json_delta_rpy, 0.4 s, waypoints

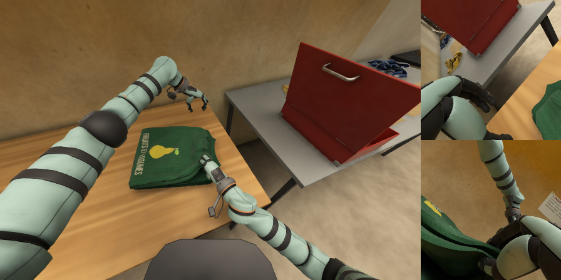R 418 29 93, 66 43 -62, 52 34 78, 4, tips 14 34 103, 17 49 105, 3 51 104. L 663 59 162, 0 0 -100, -29 96 0, 43, tips 12 -12 104, 18 -67 105, 3 -68 105. Base. Head 0 42. Camera 146 0 556, 64 0 -76, 0 -100 0

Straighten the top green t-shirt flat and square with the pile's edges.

{"right": {"position": {"x": -0.9, "y": 0.0, "z": 2.7}, "grip": 0.00, "thumb": {"thumb_x": 1.9, "thumb_y": 15.9, "thumb_z": -6.9}, "index": {"index_x": -0.6, "index_y": -12.1, "index_z": -4.3}, "middle": {"middle_x": 0.0, "middle_y": -5.0, "middle_z": -1.9}}, "left": {"position": {"x": 0.0, "y": -0.6, "z": 0.3}, "thumb": {"thumb_x": 0.1, "thumb_y": 0.3, "thumb_z": 0.0}, "index": {"index_x": 0.0, "index_y": -0.2, "index_z": 0.0}, "middle": {"middle_x": 0.0, "middle_y": -0.1, "middle_z": 0.0}}, "head": {"pan": -0.1, "tilt": -0.1}}
